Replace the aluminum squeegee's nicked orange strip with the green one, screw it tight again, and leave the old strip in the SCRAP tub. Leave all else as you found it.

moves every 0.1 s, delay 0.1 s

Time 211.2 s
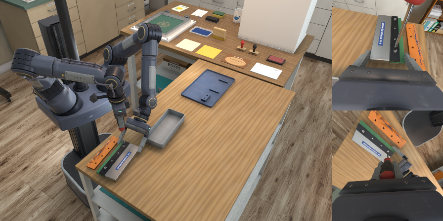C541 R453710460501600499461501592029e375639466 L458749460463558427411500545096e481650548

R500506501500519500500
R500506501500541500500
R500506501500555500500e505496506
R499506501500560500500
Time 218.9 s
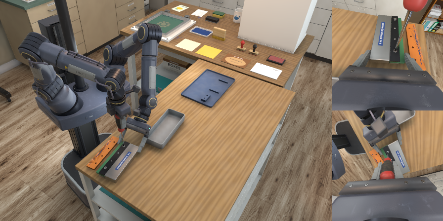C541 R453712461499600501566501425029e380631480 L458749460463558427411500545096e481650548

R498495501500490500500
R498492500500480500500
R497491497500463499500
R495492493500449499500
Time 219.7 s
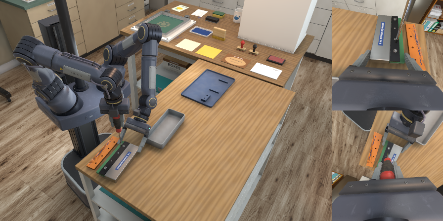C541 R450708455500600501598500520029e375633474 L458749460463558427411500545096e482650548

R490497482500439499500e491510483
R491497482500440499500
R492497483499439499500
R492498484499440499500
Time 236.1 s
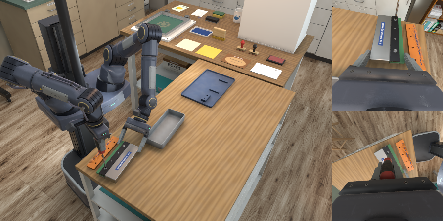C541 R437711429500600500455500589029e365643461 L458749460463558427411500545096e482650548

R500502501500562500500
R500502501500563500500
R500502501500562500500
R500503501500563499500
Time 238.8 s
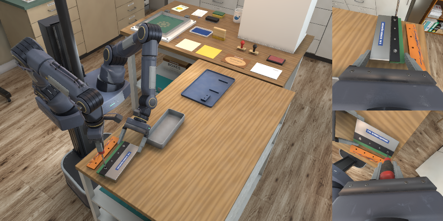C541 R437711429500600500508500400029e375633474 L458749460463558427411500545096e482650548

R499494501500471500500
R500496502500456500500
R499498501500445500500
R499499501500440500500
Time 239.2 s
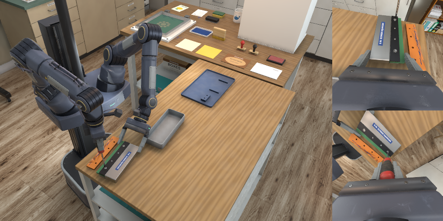C541 R437710429499600501553501415029e374634472 L458749460463558427411500545096e482650548

R499499501500438500500e493506490
R500499501500438500500
R500499501500440500500
R500499501500439499500
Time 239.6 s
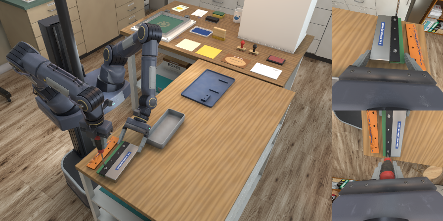C541 R437710429499600500599501486029e371636469 L458749460463558427411500545096e482650548

R499499501500439500500
R499499501500438500500
R500499501500438500500
R500499501500440500500e494508490
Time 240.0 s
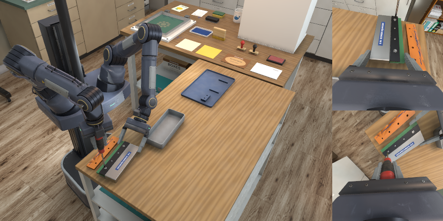C541 R437710429499600499574501567029e369638467 L458749460463558427411500545096e482650548

R500499501499439500500
R500499501499439500500
R500499501500439500500
R500499502500439500500
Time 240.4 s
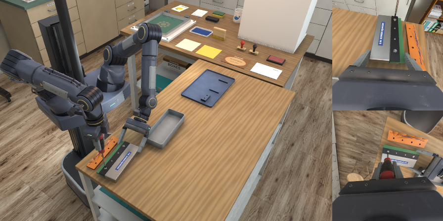C541 R437710429500600498496502600029e366640463 L458749460463558427411500545096e482650548

R499499501500439500500
R499499502500438500500e494511488
R500499501500439500500
R500499501500440499500
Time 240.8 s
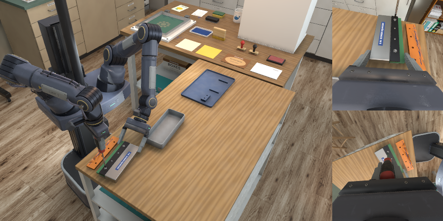C541 R437710429501600499421501561029e364644459 L458749460463558427411500545096e482650548

R500500502500440500500
R499501501500451500500
R500503501500465500500
R499505501500488499500
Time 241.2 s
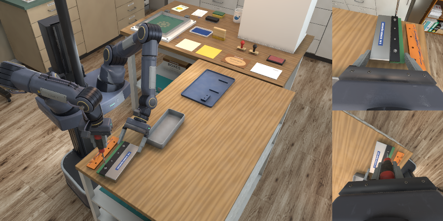C541 R437710429501600500400501496029e363647457 L458749460463558427411500545096e482650548

R500506502500509500500
R500504502500533500500
R501502502500551500500e503495505
R500503501500560499500
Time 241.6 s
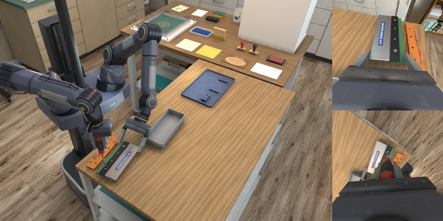C541 R437712429501600500400501503029e363646457 L458749460463558427411500545096e482650548

R500503501500562499500
R500503501500563499500
R501503501500562499500
R500503500500563499500
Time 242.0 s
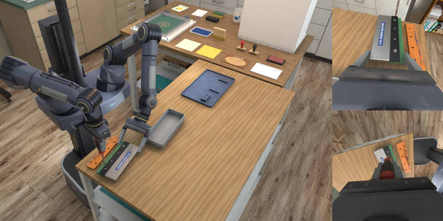C541 R437712429501600499445501583029e365642461 L458749460463558427411500545096e482650548

R500503500500564500500e506495506
R500503500500563500500
R500503500499563500500
R499503501499562500500
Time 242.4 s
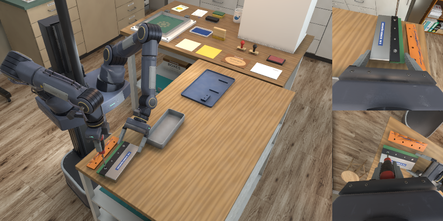C541 R437712429500600500519500598029e367640464 L458749460463558427411500545096e482650548

R499503500499563500500
R499503500499563500500
R499503500499562500500e506497505
R499503500499563500500
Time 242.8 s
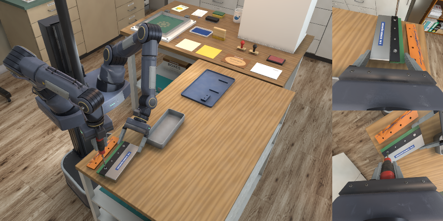C541 R437712429499600500592501539029e371637468 L458749460463558427411500545096e482650548

R499503500500563500500
R499503501500562500500
R499503501500562501500
R499503501500563501500
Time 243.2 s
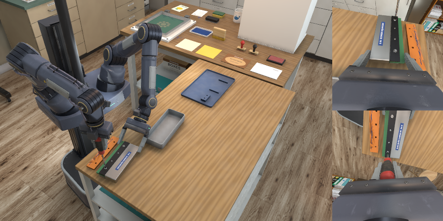C541 R437712429499600500589501454029e373635471 L458749460463558427411500545096e482650548

R499503501500562501500
R499503501500558500500
R499503501500550500500e504499503
R499503501500532500500
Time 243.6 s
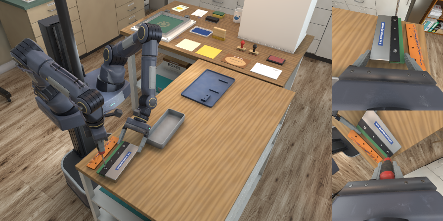C541 R437712429500600501526501403029e376634474 L458749460463558427411500545096e482650548

hold
hold
hold
hold
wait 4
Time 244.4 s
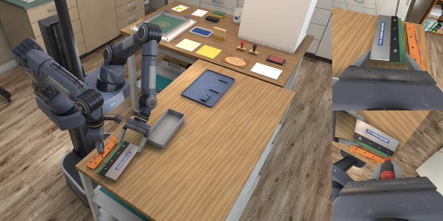C541 R437712429500600501508501400029e376634474 L458749460463558427411500545096e482650548

R499499502
R499496502500498500500
R499494501500486500500
R499494501501471500500
R500496501500455500500
R499498501500444500500
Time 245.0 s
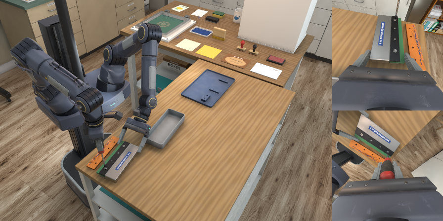C541 R437710429500600501527501404029e375634474 L458749460463558427411500545096e482650548

R499499501500440500500
R499499501500439500500
R500499501499440500500
R500499501499439500500
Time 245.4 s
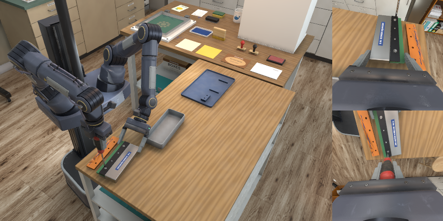C541 R437710429499600500594501465029e372635470 L458749460463558427411500545096e482650548

R499499501500439500500e494507490
R499499501500438500500
R499500501500439500500
R500499501500439500500
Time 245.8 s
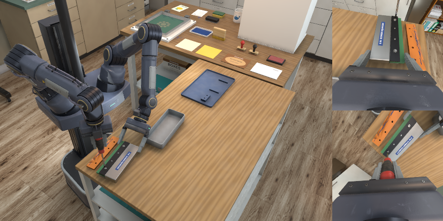C541 R437710429499600499587501550029e369637467 L458749460463558427411500545096e482650548

R500499501500440500500
R500499501500438500500
R500499501499439500500e494508489
R500499501499438500500
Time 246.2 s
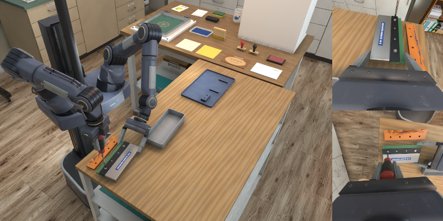C541 R437710429500600499518501598029e367640464 L458749460463558427411500545096e482650548

R499499501500439500500
R500500502500439500500
R500499501500438500500
R499499501500440500500
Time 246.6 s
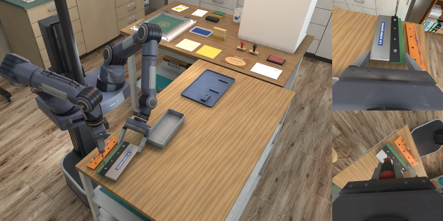C541 R437710429501600499435501576029e365643460 L458749460463558427411500545096e482650548

R500499502500440500500e496511489
R500500502500441499500
R499501501500452499500
R499503501500465500500
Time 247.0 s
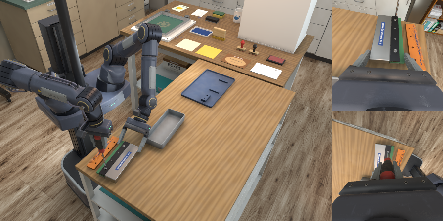C541 R437710429501600501400501504029e363646457 L458749460463558427411500545096e482650548

R499505501499487500500
R500505502500509500500
R500503502500533500500
R501503501500551500500
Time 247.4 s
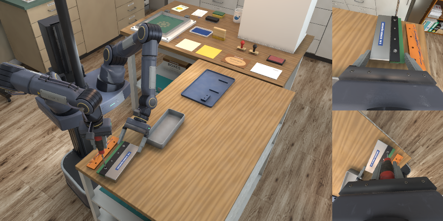C541 R437712429501600500400501495029e363646457 L458749460463558427411500545096e482650548

R500503501500560499500e504494506
R500503501500563499500
R500503500500562499500
R500503500500563499500
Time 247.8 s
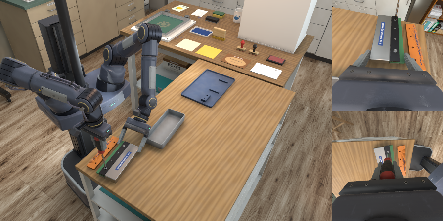C541 R437712429501600499429501570029e365643460 L458749460463558427411500545096e482650548

R500503500500562499500
R500503500500562500500
R500503500500563500500
R500503500499562500500e506496506
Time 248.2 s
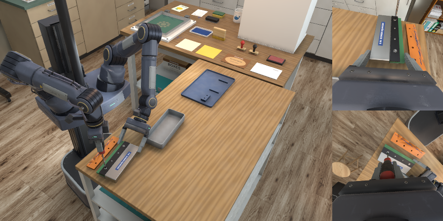C541 R437712429500600500508500600029e368640464 L458749460463558427411500545096e482650548

R500503501499562500500
R499503500499562500500
R499503500499563500500
R499503500499562500500
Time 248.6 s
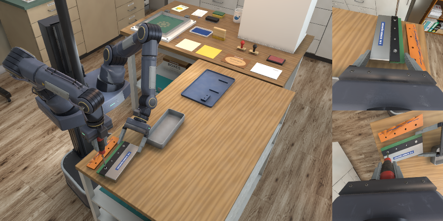C541 R437712429499600500582501558029e370637467 L458749460463558427411500545096e482650548

R499503500499562500500
R499503500500563500500e506497505
R499503500500564500500
R499503501500562500500
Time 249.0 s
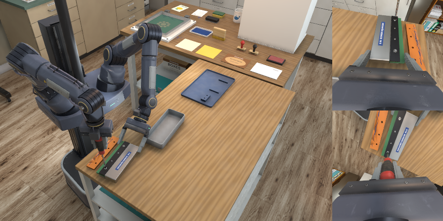C541 R437712429499600500597501475029e373636470 L458749460463558427411500545096e482650548

R499503501500563501500
R499503501500561501500
R499503501500557500500
R499503501500550500500
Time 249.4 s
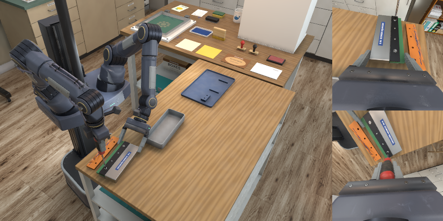C541 R437712429500600501543501410029e375634474 L458749460463558427411500545096e482650548

R499503501500531500500
hold
R499503501500503500500
hold
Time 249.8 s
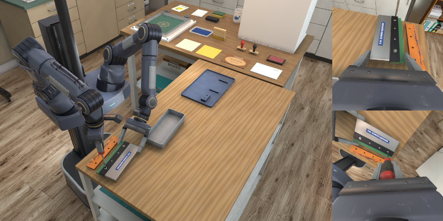C541 R437712429500600501509501400029e376633475 L458749460463558427411500545096e482650548

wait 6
R499500501
R499497501500499500500e499502497
R499495501500486500500e497503495
R499494501500471500500
R499495501500456500500
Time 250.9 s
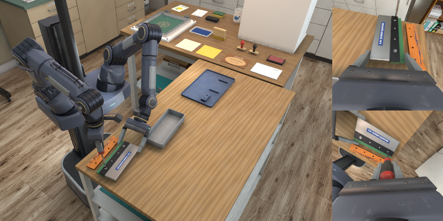C541 R437711429500600501522501402029e375634474 L458749460463558427411500545096e482650548

R499497501500446500500
R500499501500440500500
R500499501500438500500
R500499501500439500500
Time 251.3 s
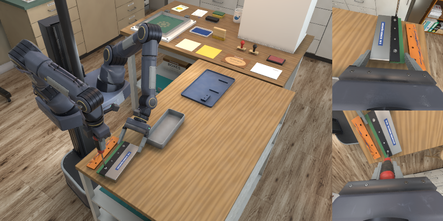C541 R437710429499600500584501446029e373635471 L458749460463558427411500545096e482650548

R499499501500439500500
R499500502500439500500e493506490
R499499501500440500500
R500499501499438500500
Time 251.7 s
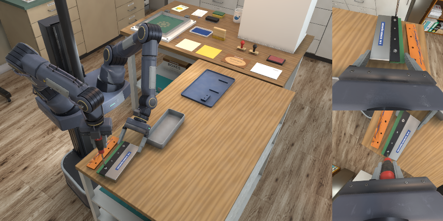C541 R437710429499600500598501518029e371636469 L458749460463558427411500545096e482650548

R500499501499439499500
R500499501500438500500
R499499501500440500500
R500500501500441500500
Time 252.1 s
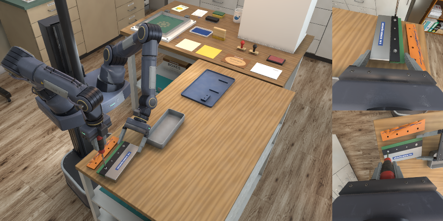C541 R437710429500600499549501587029e368638466 L458749460463558427411500545096e482650548

R500501501500449500500e495508490
R500504501500467500500
R499506501500491500500
R499505502499519500500
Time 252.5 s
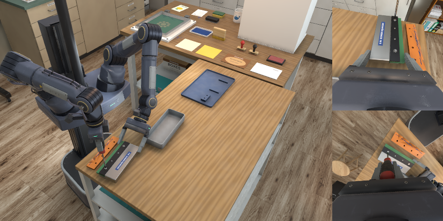C541 R437711429501600499481501598029e366641463 L458749460463558427411500545096e482650548

R500504501499541500500
R500503500499555500500
R500503500500560500500
R499503500500562500500
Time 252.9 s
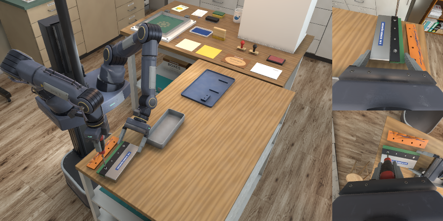C541 R437712429500600499537501593029e369639465 L458749460463558427411500545096e482650548

R499503500499562500500e506497506
R499503501499563500500
R499503501499563500500
R499503500500563500500
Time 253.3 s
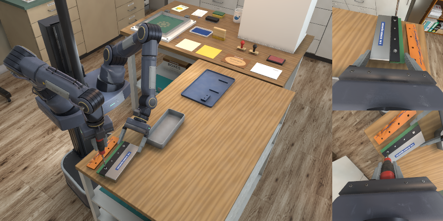C541 R437712429499600500595501531029e371637468 L458749460463558427411500545096e482650548

R499503500500561500500
R499503501500553500500
R499503501500542500500
R499503501500526500500
